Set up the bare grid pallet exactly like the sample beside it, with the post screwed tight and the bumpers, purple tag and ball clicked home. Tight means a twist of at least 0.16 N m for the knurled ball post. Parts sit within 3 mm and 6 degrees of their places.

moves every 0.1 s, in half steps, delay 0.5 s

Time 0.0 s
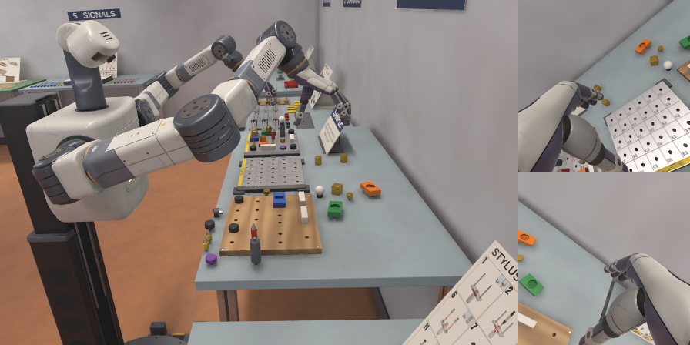C523 R537569490500600500600500497096t515488623i521606624m504606625r487607622l472604602e476550422 L495581601500600500400500503096t515512623i521394624m504394625r487393622l472396602e403568635

hold
R500496500 L500496500
R500486500e500486500 L500486500e500486500
R500470500e500470500 L500472500e502474500
R500458500e500458500 L500458500e500458500
R500448500e500452502 L500448500e494438497
R500444500e500450502 L500444500e492434497
R500446500e500450502 L500446500e496440498
R500454500e500454500 L500454500e500454500
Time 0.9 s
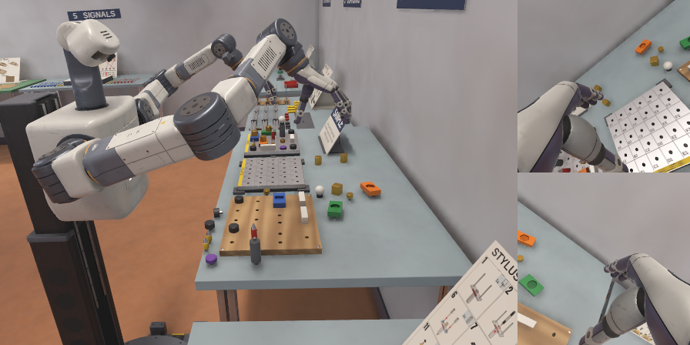C523 R537566490500600500600500497096t515488623i521606624m504606625r487607622l472604602e476547422 L495578601500600500400500503096t515512623i521394624m504394625r487393622l472396602e403565635

R500458500e500456498 L500458500e502460500
R500456500e500454500 L500456500e502456500
R500456500e500456500 L500456500e500456500
R500456500e500456500 L500454500e500456500
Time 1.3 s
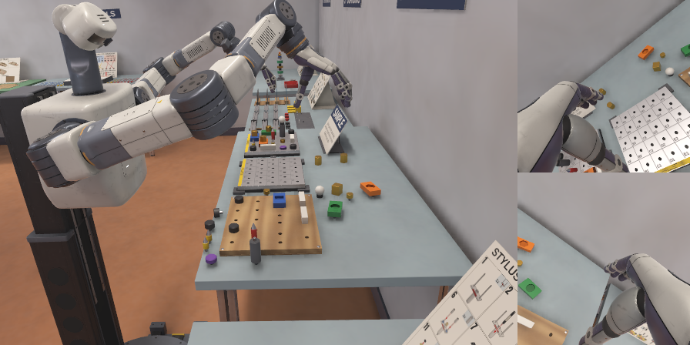C523 R537555490500600500600500497096t515488623i521606624m504606625r487607622l472604602e476537422 L495567602500600500400500503096t515512623i521394624m504394625r487393622l472396602e402552635

R500456500e500456500 L500456500e500456500
R500456500e500456500 L500456500e500454500
R500460500e500458498 L500460500e502462500
R500468500e500462496 L500468500e508480503
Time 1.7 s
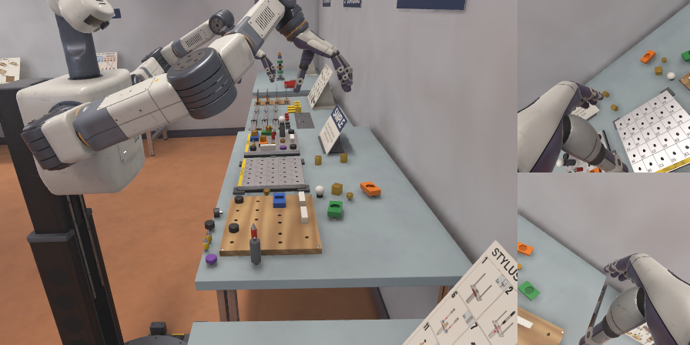C523 R537545490500600500600500497096t515488623i521606624m504606625r487607622l472604602e476528422 L495558602500600500400500503096t515512623i521394624m504394625r487393622l472396602e402543635

R500484500e500476496 L500482500e508496503
Re500492498 Le506500503
hold
hold
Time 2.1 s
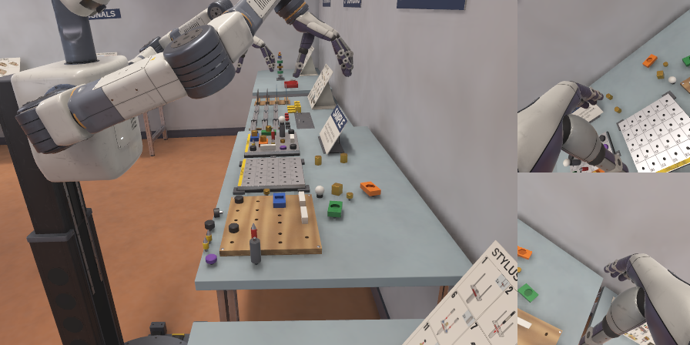C523 R537537490500600500600500497096t515488623i521606624m504606625r487607622l472604602e476519422 L495549602500600500400500503096t515512623i521394624m504394625r487393622l472396602e402534635

hold
hold
L500500500 B500501498
R500498500 B500507489
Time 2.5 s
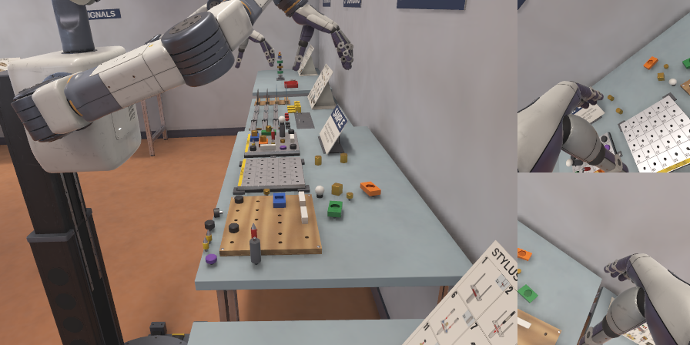C523 R537535490500600500600500497096t515488623i521606624m504606625r487607622l472604602e476516422 L495547601500600500400500503096t515512623i521394624m504394625r487393622l472396602e404534635

B500516472
B500526454
B499534441
B497537436
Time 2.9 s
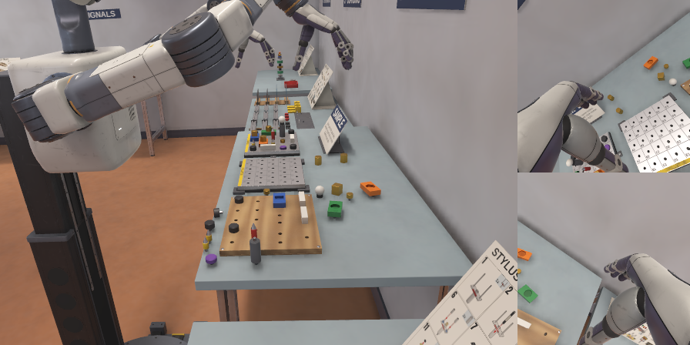C523 R537535490500600500600500497096t515488623i521606624m504606625r487607622l472604602e476516422 L495546601500600500400500503096t515512623i521394624m504394625r487393622l472396602e404534635

B496535439
B496530447
B496521461
B497510480
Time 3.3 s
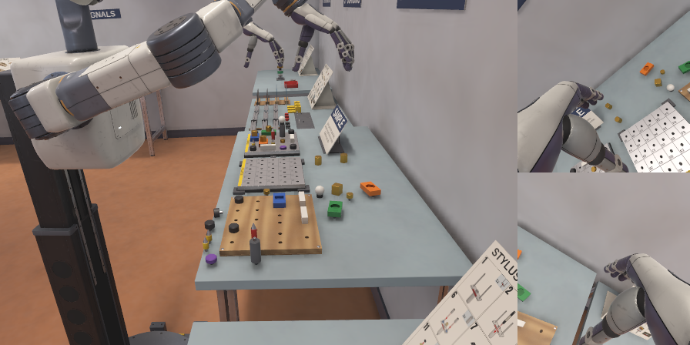C523 R535534481500600500599500485096t515488623i521606624m504606625r487607622l472604602e466516420 L507546596500600500401500515096t515512623i521394624m504394625r487393622l472396602e421534641

hold
hold
hold
hold
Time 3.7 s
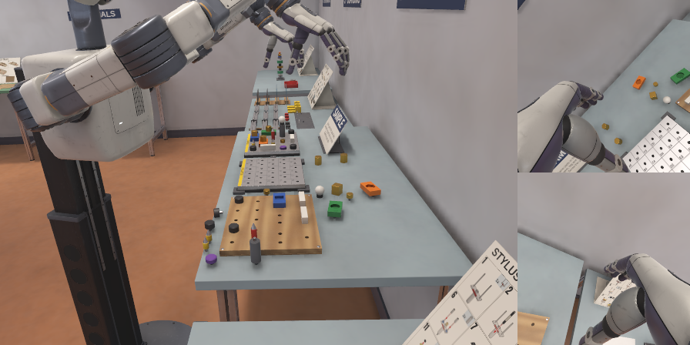C523 R530534471500600500595500470096t515488623i521606624m504606625r487607622l472604602e453516421 L521547589500600500405500530096t515512623i521394624m504394625r487393622l472396602e442533646

hold
hold
hold
hold
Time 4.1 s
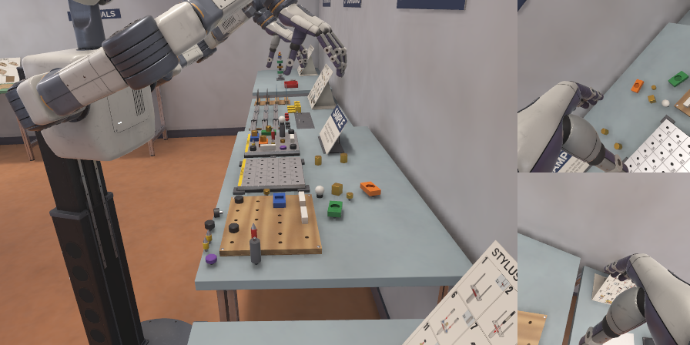C523 R530534469500600500595500469096t515488623i521606624m504606625r487607622l472604602e452516421 L521546588500600500405500531096t515512623i521394624m504394625r487393622l472396602e443534646

hold
hold
hold
Lr500504501
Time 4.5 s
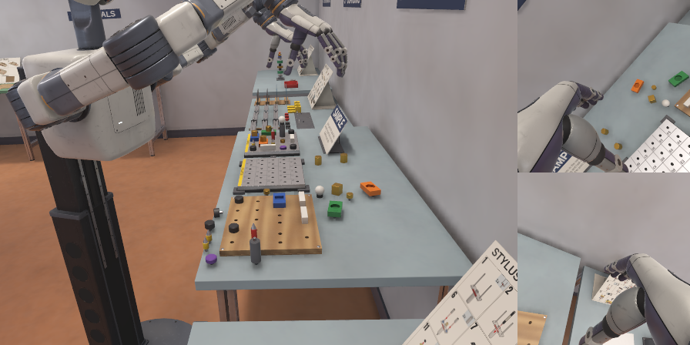C523 R530534470500600500595500469096t515488623i521606624m504606625r487607622l472604602e452516421 L521547588500600500405500531096t515512623i521394624m504394625r487393622l472396602e443534646

Li501500500m501500500r500524499l501512505
Li502500500m502500500r501557481l504543504
Li502500500r502558455l507562480
Lr503535451l505547455
Lr501509467l502519458
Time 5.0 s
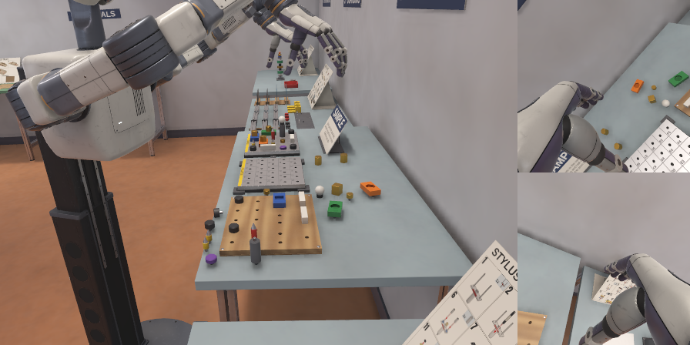C523 R530534470500600500595500469096t515488623i521606624m504606625r487607622l472604602e452516421 L521547588500600500405500531096t515512623i521394624m504394625r487394622l472396602e443534646

Ll500501480
Lr500500495l500499494
Ll500499497
Rr500497501 Ll501500498
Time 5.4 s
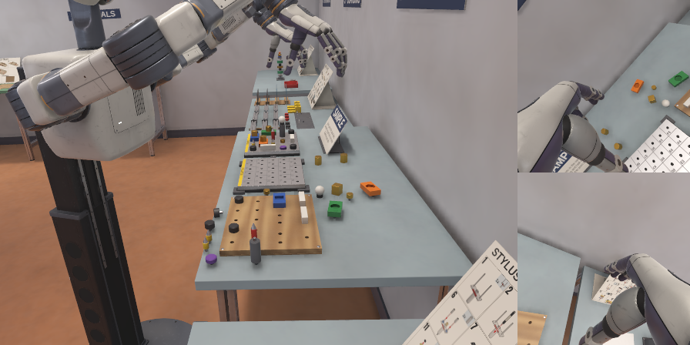C523 R530534470500600500595500469096t515488623i521606624m504606625r487607622l472604602e452516421 L521547588500600500405500531096t515512623i523395624m506394625r490460580l478460583e443534646

Ri501500500m501500500r500476499l501488505 Ll501500499
Ri502500500m502500500r501442481l504457504
Ri502500500r502442455l507438480
Rr502465452l505452456
Rr501491470l502481458
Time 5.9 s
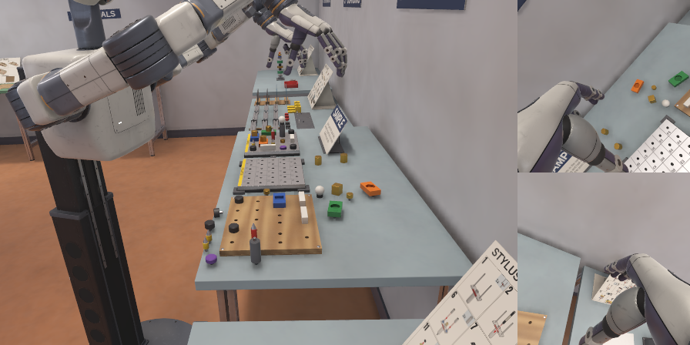C523 R530534470500600500595500469096t515488623i521606624m504606625r487607622l472604602e452516421 L521547588500600500405500531096t515512623i523394624m506394625r490460566l478461561e443534646

Rr501499490l500499480
Rl501501495
Rr500501495l501501496 L497500496500502500500t500492501i500511501m500508500
L487500486497506496500t500488501i500515501m500512500
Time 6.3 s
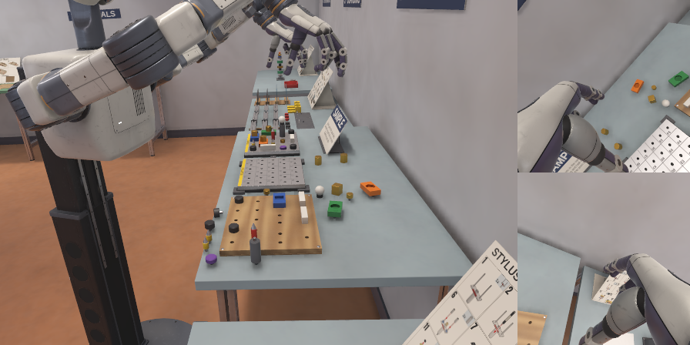C523 R530534470500600500595500469096t515488623i523605624m506606625r489543589l478546594e452516421 L521547588500600500405500531096t515512623i523394624m506394625r490460566l479461560e443534646

Rr500500498l500500498e500500500 L480500477493512493500t500486501i501513500m500512500e535588490
Rr500500499 L475500476490518490500t500488500i501511500m500512500e547620477
L476502480488522488500t500487500i500512500m500512500e536616473
L478500480487528484500t500487500i500512500m500512500e530608466
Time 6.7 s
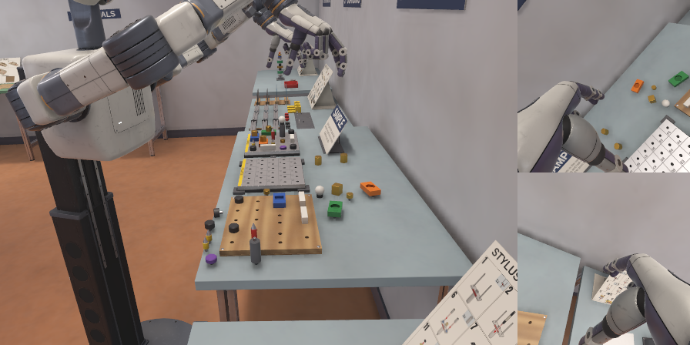C523 R530534470500600500595500469096t515488623i523606624m506606625r490540570l479538563e452516421 L521547588500600500405500531096t515512623i523395625m506394625r490460566l479461560e443534646

L476500482489530482500t500489500i500505500m500512500e520592466
L476502482488530480500t500497500i500504500m500505500e510584468
L479502484488530480500t500498500m500504500
L483502485488528478500t500497500i500503500l500500499
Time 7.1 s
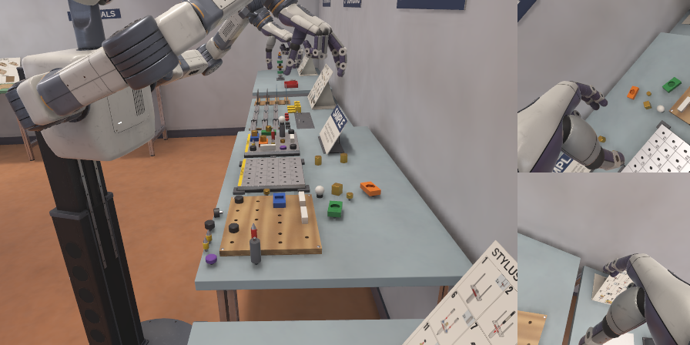C523 R530534470500600500595500469096t515488623i523606624m506606625r490540566l479539560e452516421 L517546584506600495408507540067t515495624i524414625m506411625r490460566l479461560e451555643

L483502485488528478500t500500499i500501500
L481504485490528477500t500493499i500504499m500504499
L481504485491528475500t500499500i500499500m501500500
L483504485491528475500i500499500
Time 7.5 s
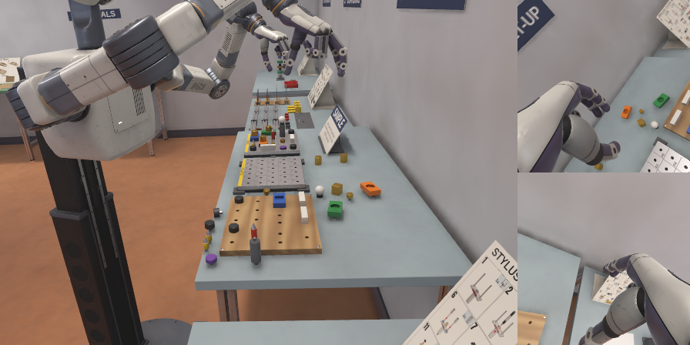C523 R530534470500600500595500469096t515488623i523606624m506606625r490540566l479539560e452516421 L513547579517597484420523556046t515484624i524423625m506423625r490460566l479461560e454573636

L483504485493528475500
L483504487493526475500t500502500
L483506487495526472500t500501500
L483508485495526472500
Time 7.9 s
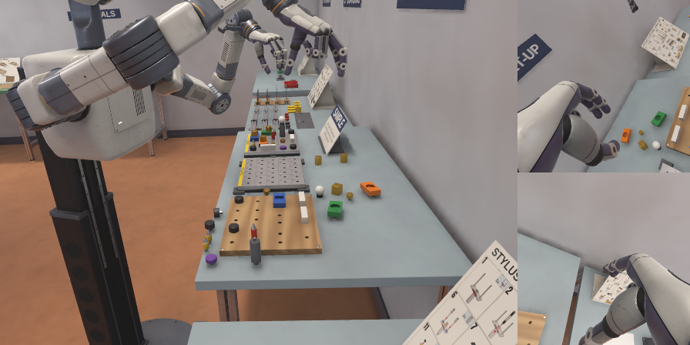C523 R530534470500600500595500469096t515488623i523606624m506606625r490540566l479539560e452516421 L510547576528592472438540568038t515480624i524427625m506426625r490460566l479461559e454586629

L481508483495524470500
L481508483497524470500
L481510483497522470500
L480512481497522470500
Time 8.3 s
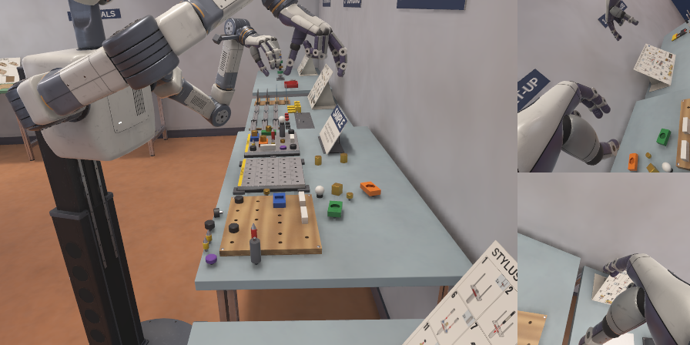C523 R530534470500600500595500469096t515488623i523606624m506606625r490540566l479539560e452516421 L507547573538584461461553575042t515481624i524425625m507425625r490460566l479461559e453595622

L478514478499520470500
L478516478499518472500
L478518478500514478500
L480520479499510486500
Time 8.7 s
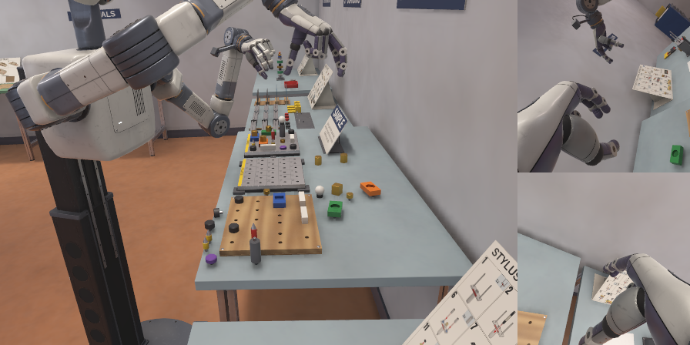C523 R530534470500600500595500469096t515488623i523606624m506606625r490540566l479539560e452516421 L503548569548574452486560579042t515482624i524425625m507425625r490460566l479461559e452603613

L483516483501506492500
L490510490
hold
hold
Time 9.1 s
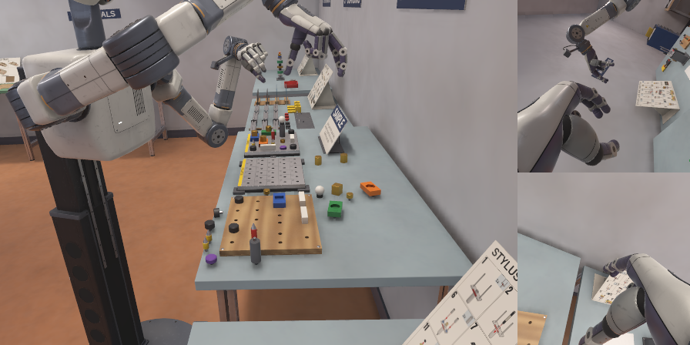C523 R530534470500600500595500469096t515488623i523606624m506606625r490540566l479539560e452516421 L499551564555562444510562578042t515482624i524425625m507425625r490460566l479461559e449610605

hold
R500502500
R499506504502500502500
R498512511507500503500
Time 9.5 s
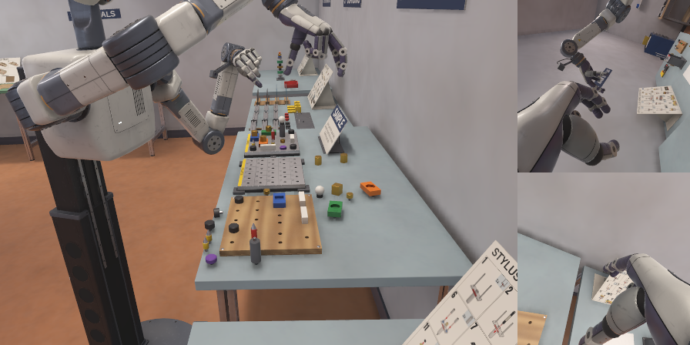C523 R530534470500600500595500469096t515488623i523606624m506606625r490540566l479539560e452516421 L497554561557559443516561578042t515482624i524425625m507425625r490460566l479461559e447613602

R499520516513500506500e502510498
R498528525518498509500e502510498
R496536531525500512500e504514497
R493540538529500515500e506518499
R488544543534502518500e503524493
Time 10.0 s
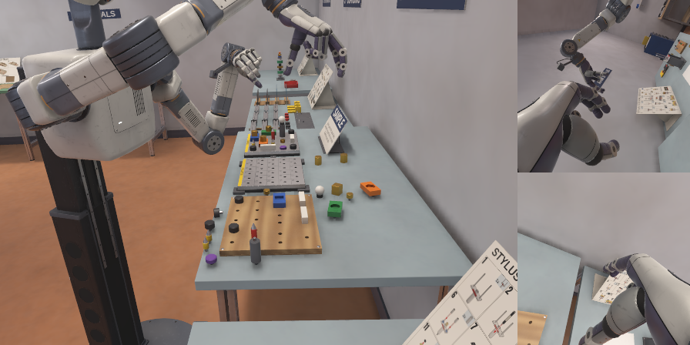C523 R530535470499600501595501469096t515488623i523606624m506606625r490540566l479539560e452517421 L497554561556559443516561578042t515482624i524425625m507425625r490460566l479461559e447613602

R487546549538502519500e505526495
R482548556543504523500e505532493
R479546563548508528500e508534497
R476544567551510533500e508536499
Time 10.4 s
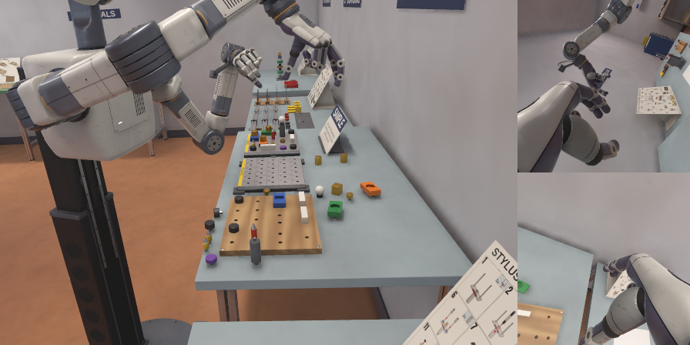C523 R528541476492599515595512470096t515488623i523606624m506606625r490540566l479539560e453520421 L497554561556559443516561578042t515482624i524425625m507425625r490460566l479461559e447613602

R474538570554514537500e506540497
R474532570558516540500e505542495
R474524568561520546500e505546495
R477516565563524554500e501548494
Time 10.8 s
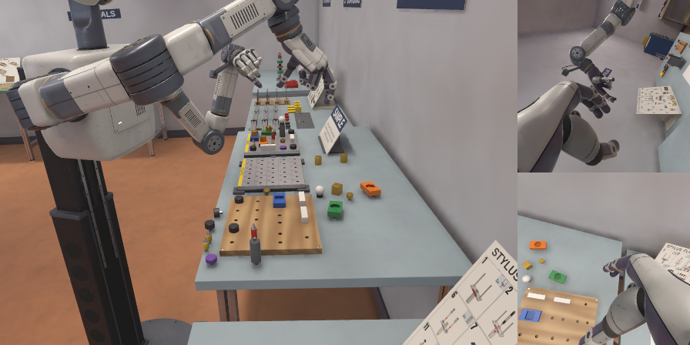C523 R525550488479589541591534475096t515488623i523606624m506606625r490540566l479539560e454526420 L497554561556559443516561578042t515482624i524425625m507425625r490460566l479461559e447613602

R483506562564528559500e501550496
R492498554565530565500e500552498 Le503500493
R500494547566532571500e497558496
R512494534563534576500e495558497
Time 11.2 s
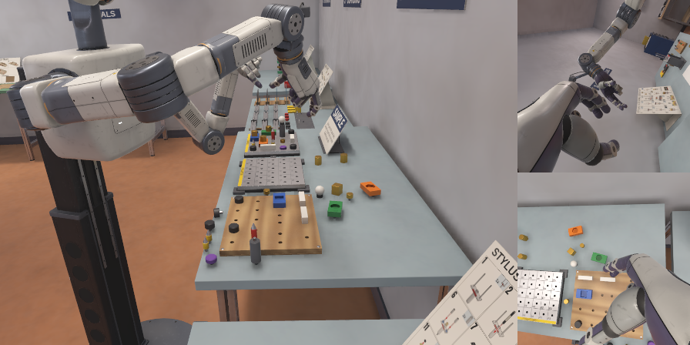C523 R519556503464558573575565485096t515488623i523606624m506606625r490540566l479539560e455534419 L497554561556559443516561578042t515482624i524425625m507425625r490460566l479461559e447613602

R525490524564536582500e496558499
R535492514563536586500e494556499
R545492504561536588500e492552499
R556492494559536587500e492544499
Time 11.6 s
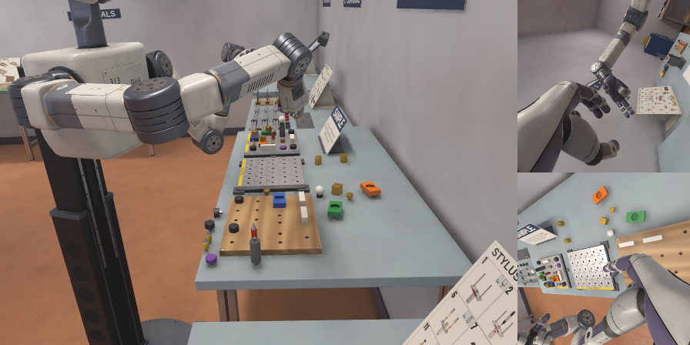C523 R515555516467504594539592509096t515488623i523606624m506606625r490540566l479539560e455544418 L497554561556559443516561578042t515482624i524425625m507425625r490460566l479461559e448613602

R563490488559538587500e492538499
R567486486556536583500e494526501
R565480488552536582500e501510504
R558476493545536577500e505492503
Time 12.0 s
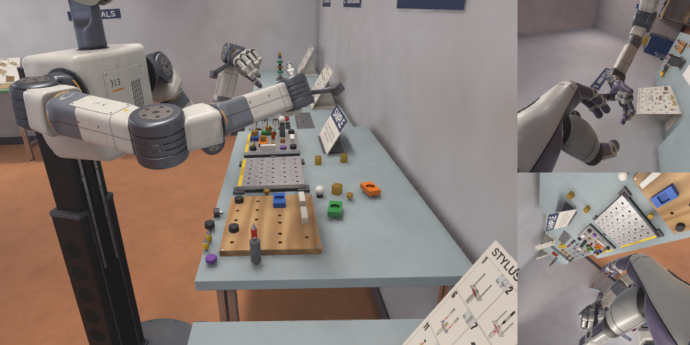C523 R522551521505454589490588546096t515488623i523606624m506606625r490540566l479539560e454555418 L497554561556559443516561578042t515482624i524425625m507425625r490460566l479461559e448613602

R545474502536534575500e507480503
R527482511526530573500e509472504
R508496521517524572500e509468506
R489516527511520573500e509466506
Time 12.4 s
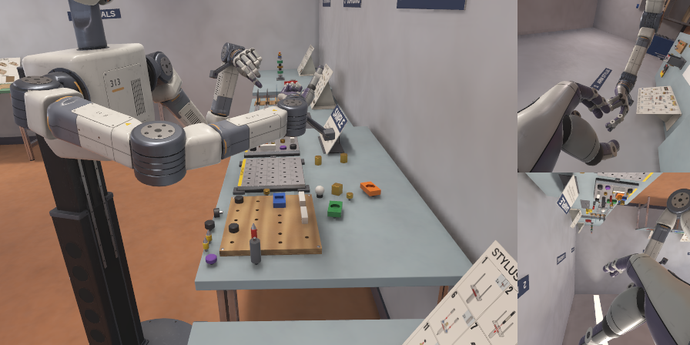C523 R538548518558444559464547580096t515488623i523606624m506606625r490540566l479539560e453560419 L497554561556559443516561578042t515482624i524425625m507425625r490460566l479461559e448613602

R471536530508516576500e507468505
R447560534503510583500e508478509
R429574535501506583500e505484507 L500500500
R414582532497502584500e505486507
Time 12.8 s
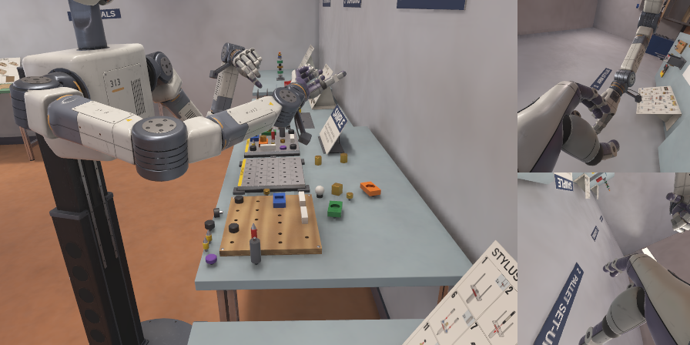C523 R547546517591475532469508595096t515488623i523606624m506606625r490540566l479539560e455555419 L497554561556559443516561578042t515482624i524425625m507425625r490460566l479461559e448613602

R400584529495500582500e505486507
R389580525492498579500e506490509
R380574520490496577500e506496511
R377564515487494574500
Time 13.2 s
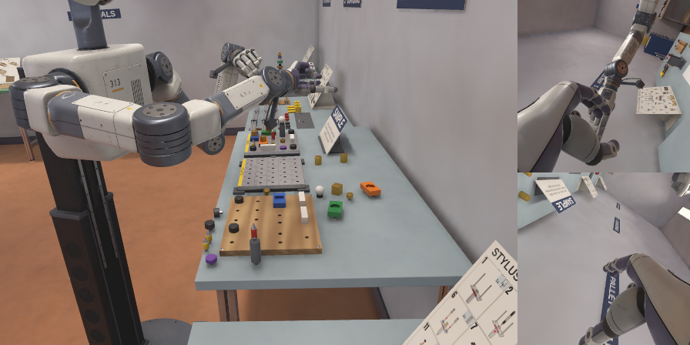C523 R540557523594526522479490597096t515488623i523606624m506606625r490540566l479539560e456551421 L497554561556559443516561578042t515482624i524425625m507425625r490460566l479461559e448613602

R379550508486492566500
R382538501485490562500
R387528496484490556500
R397520493483490550500
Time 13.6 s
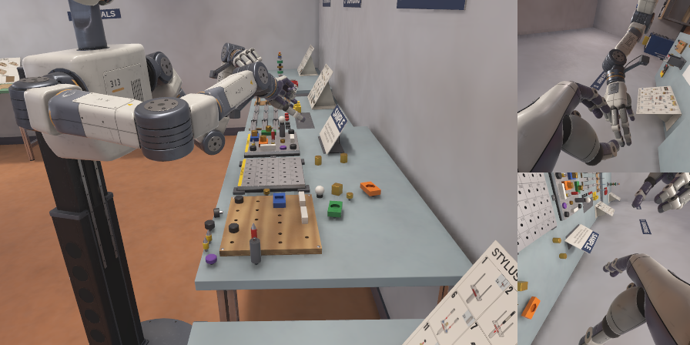C523 R518575528565573520486486598096t515488623i523606624m506606625r490540566l479539560e457549422 L497554561556559443516561578042t515482624i524425625m507425625r490460566l479461559e448613602

R407514491484490544500
R421508490486490537500
R433504490487492531500
R445500490488492525500
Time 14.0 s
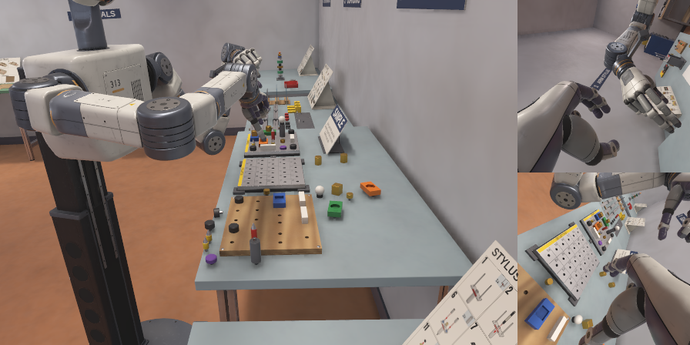C523 R492586529525596513486490599096t515488623i523606624m506606625r490540566l479539560e457550423 L497554561556559443516561578042t515482624i524425625m507425625r490460566l479461559e448613602

R457498490491494520500e500496500
R470498493494496513500e500494498
R483500495498498509500
hold
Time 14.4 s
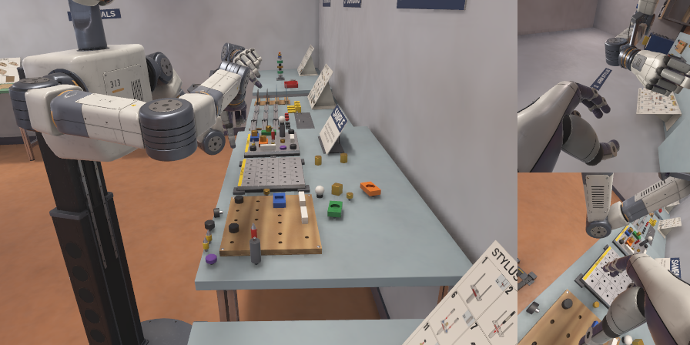C523 R472588526496600503481497598096t515488623i523606624m506606625r490540566l479539560e458551424 L497554561556559443516561578042t515482624i524425625m507425625r490460566l479461559e448613602

hold
hold
hold
hold
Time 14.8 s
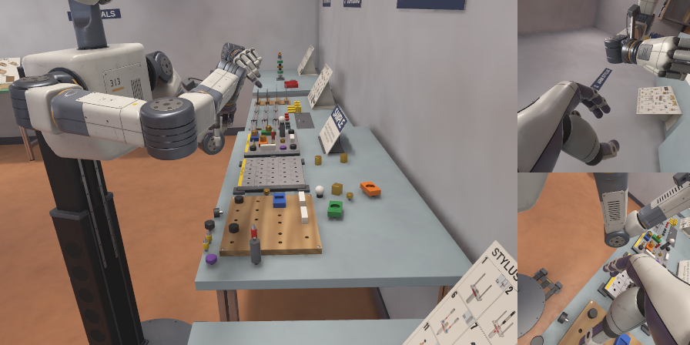C523 R463588524484599496478500597096t515488623i523606624m506606625r490540566l479539560e458550425 L497554561556559443516561578042t515482624i524425625m507425625r490460566l479461559e448613602

R500512500t500510501i500486501m500489500
R500526500t500512501i500485501m500488500
R500540500t500514501i500488500m500488500
R500548500t500512500i501489500m500488500
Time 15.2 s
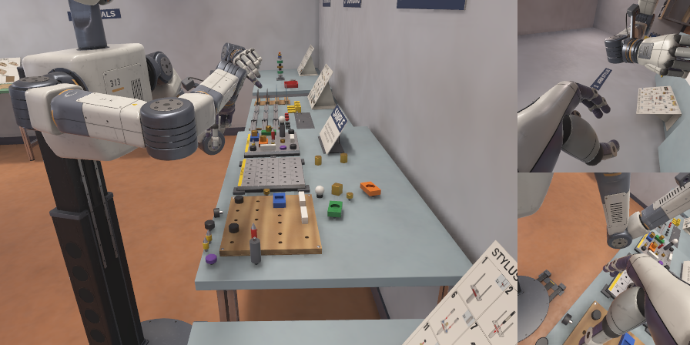C523 R463588524483598497478500597096t515488623i523606624m506606625r490540566l479539560e458550425 L497554561556559443516561578042t515482624i524425625m507425625r490460566l479461559e448613602

R500560498498500500500t500512500i500488500m500488500
R500564498t500512500i500489500m500488500
R500566500t500509500i500495500m500495500e494530499
R500564502t500503500i500497500m500495500e494528501
R502564500500500498500t500502500m500496500e494530503
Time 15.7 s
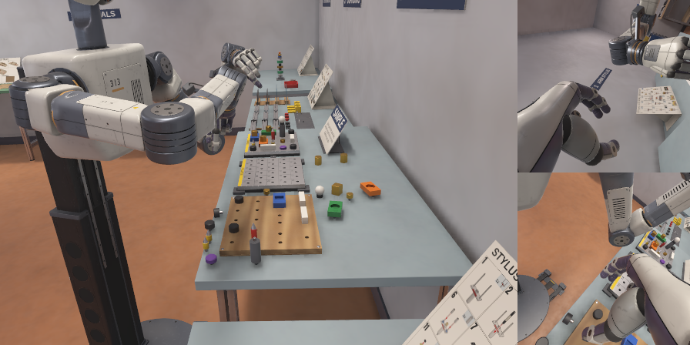C523 R463594524483598497478499597074t515502625i523589625m506593625r490540566l479539560e457554425 L497554561556559443516561578042t515482624i524425625m507425625r490460566l479461559e448613602

R500566500t500503500i500497500e492534503
R500564500t501513498i500493499m500494498r500500498l500501498e493532505
R498566500t500501500i500501500m501500500r500500501l501500500
R500564500i500503500r500500501l500500501
